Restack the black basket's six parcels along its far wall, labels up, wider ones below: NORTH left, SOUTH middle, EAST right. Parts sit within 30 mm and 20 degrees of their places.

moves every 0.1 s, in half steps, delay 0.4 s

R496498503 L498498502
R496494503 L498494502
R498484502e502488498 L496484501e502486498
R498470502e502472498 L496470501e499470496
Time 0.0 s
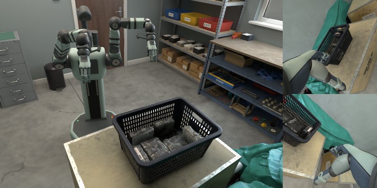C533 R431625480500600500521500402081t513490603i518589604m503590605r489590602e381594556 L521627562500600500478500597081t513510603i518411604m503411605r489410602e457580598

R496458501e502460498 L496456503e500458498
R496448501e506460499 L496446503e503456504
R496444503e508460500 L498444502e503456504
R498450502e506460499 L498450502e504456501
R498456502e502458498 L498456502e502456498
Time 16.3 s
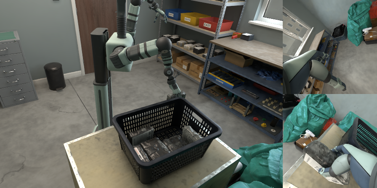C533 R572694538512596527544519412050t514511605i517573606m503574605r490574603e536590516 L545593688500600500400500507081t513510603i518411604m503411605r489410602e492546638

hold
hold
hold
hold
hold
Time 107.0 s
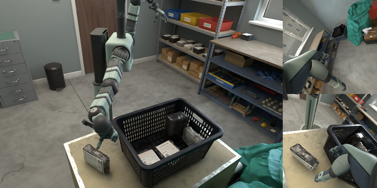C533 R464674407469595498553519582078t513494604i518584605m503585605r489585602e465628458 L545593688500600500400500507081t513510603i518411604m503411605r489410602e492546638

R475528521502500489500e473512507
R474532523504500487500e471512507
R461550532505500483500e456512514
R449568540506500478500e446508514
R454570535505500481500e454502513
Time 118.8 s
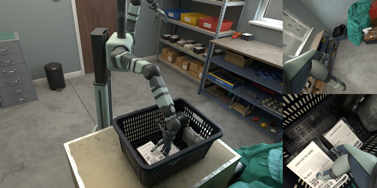C533 R528706422433567466557575534073t513497604i518584605m504582605r490582602e517611476 L545593688500600500400500507081t513510603i518411604m503411605r489410602e492546638

R471498487m500498500
R478498490
R485498495
hold
Rm500498500
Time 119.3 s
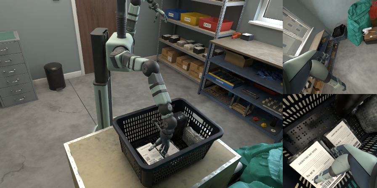C533 R525705421436568464559573534081t513492604i517588604m503589605r490589602e516607475 L545593688500600500400500507081t513510603i518411604m503411605r489410602e492546638

R496498501
hold
hold
hold
Rm500499501
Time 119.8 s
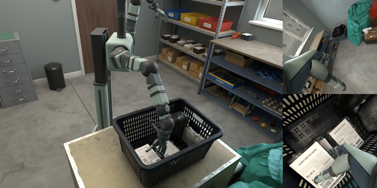C533 R522705419436568464559573534081t513492604i517588605m503588605r490588602e514607474 L545593688500600500400500507081t513510603i518411604m503411605r489410602e492546638

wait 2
R505466507498500498500t500501500i500499500m500498500r500499500
R514430512497500496500e496440513
R519400515494498489500m500500499e486408521
R515388517488500480500m500501500e473392528
R516390530482502471500m500501500e462382538
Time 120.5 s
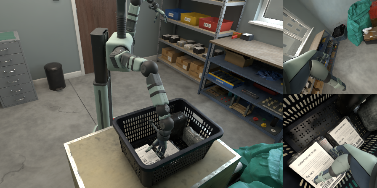C533 R522705419436568464559573534081t513491604i517588605m503587606r490588602e514607474 L545593688500600500400500507081t513510603i518411604m503411605r489410602e492546638

R521402545482506467500e455390543
R529426568486514468500
R539448586490522469500
R544470606495530474500
R546484615498534480500
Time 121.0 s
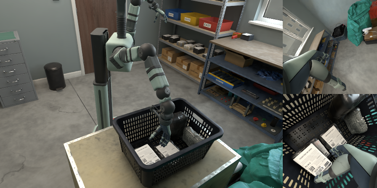C533 R527682423446573459569567529081t513492604i517587605m503587605r490587602e509583480 L545593688500600500400500507081t513510603i518411604m503411605r489410602e492546638

R547490619501536482500
R547490619503536481500
R545490620503536481500
R543492620503536481500
R545492620503536481500
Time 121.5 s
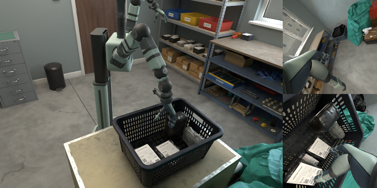C533 R537671446457582462587549507081t513492604i517587605m503587605r490587602e502565493 L545593688500600500400500507081t513510603i518411604m503411605r489410602e492546638

R545492620503536481500
R545490620503536481500
R545490620503536481500
R545492620503538481500
R543492620503538481500
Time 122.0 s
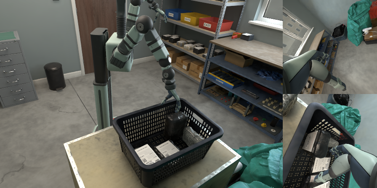C533 R549668478461589476592534479081t513492604i517587605m503587605r490587602e506559509 L545593688500600500400500507081t513510603i518411604m503411605r489410602e492546638

R543492620503536481500e519512578
R542496616503536481500
R538512603501538482500
R532532586499538484500e542544559
R524562565497536486500e564566529
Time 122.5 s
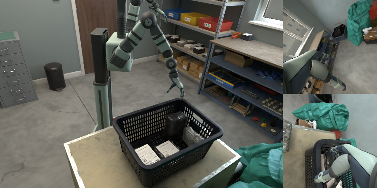C533 R561666509470595488584520450081t513492604i517587605m503587605r490587602e512558530 L545593688500600500400500507081t513510603i518411604m503411605r489410602e492546638

R518586543495536487500e579588508
R513604524494536489500e583608499
R507610513494532491500e574616502
R501596506495524495500e555604500
R498576502497516496500e536584499
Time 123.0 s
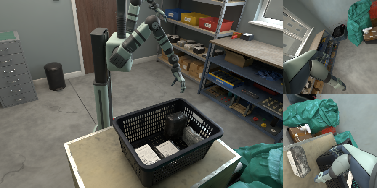C533 R571672534482598495566508425081t513492604i517587605m503587605r490587602e521568546 L545593689500600500400500507081t513510603i518411604m503411605r489410602e492546638

R498548500e520554500
R498526498500502498500
R498510498
hold
hold
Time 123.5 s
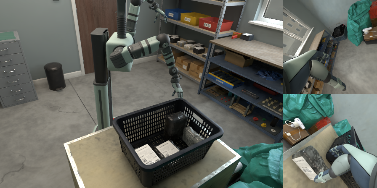C533 R573695538487599494546501411081t513492604i517587605m503587605r490587602e538594546 L545593688500600500400500507081t513510603i518411604m503411605r489410602e492546638

hold
hold
R499498496
R499500494
hold
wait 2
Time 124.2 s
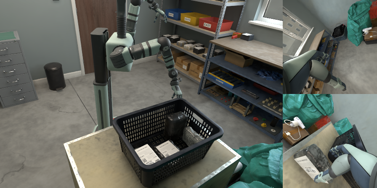C533 R573701538487599494545500410081t513492604i517587605m503587605r490587602e539597547 L545593689500600500400500507081t513510603i518411604m503411605r489410602e492546638

R498520498
R497540496
R498554498
R498550498
R496532499
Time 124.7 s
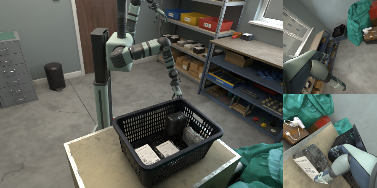C533 R573701538487599494544500410081t513492604i517587605m503587605r490587602e539597546 L545593689500600500400500507081t513510603i518411604m503411605r489410602e492546638

hold
R498500498
hold
Rt500504501i500496501m500498500r500499500
Rt500507501i500492501m500495500r500496500
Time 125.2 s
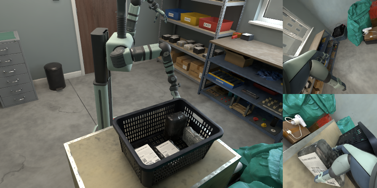C533 R573712537487599494544500410081t513492604i517587605m503587605r490587602e541606548 L545593688500600500400500507081t513510603i518411604m503411605r489410602e492546638

hold
Rt500504500m500495500r500496500
Rt499503500i500496500m500495500r500496500
Rt499503500m500495500r500496500
Rt500503500i500496500m500495500r500496500
Rt500503500i500496500m500495500r500496500
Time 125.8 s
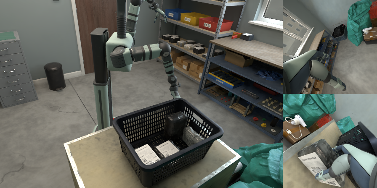C533 R573712537487599494545500410072t513497605i517581606m504583605r490585602e541607548 L545593688500600500400500507081t513510603i518411604m503411605r489410602e492546638

Rt500503500m500495500r500496500
Rt500503500i500496500m500495500r500496500
Rt500503500i500496500m500495500r500496500
Rt500503500i501496500m500495500r500495500
Rt500503500i501496500m500501500r500495500
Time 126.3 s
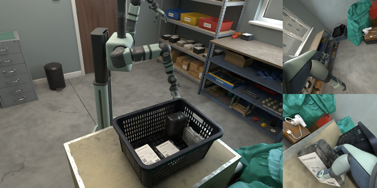C533 R573712537487599494545500410059t513503605i517574606m504575605r490578602e541607548 L545593689500600500400500507081t513510603i518411604m503411605r489410602e492546638

Rt500503500i500498500m500499500r500494500
Rt501515499i499493499m500495499r500494500
Rt502526496i499486498m500492498r500497499
R498494498502500500500t502529495i500485498m500492498r500496499
R498468498504500499500t501530494i500483497m500490498
